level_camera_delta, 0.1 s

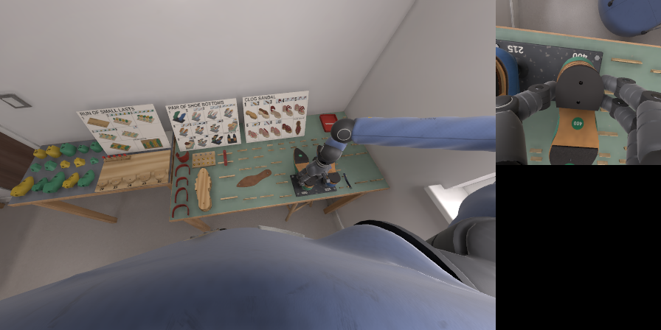R 325 815 365, -1 100 -1, -98 -1 -20, 54, tips 0 -38 176, 15 38 178, -15 38 178. Base. Camera 943, 0 87 49, 100 1 0

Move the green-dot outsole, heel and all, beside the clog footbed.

R500492500500500500485t500530490i500474493m500475494
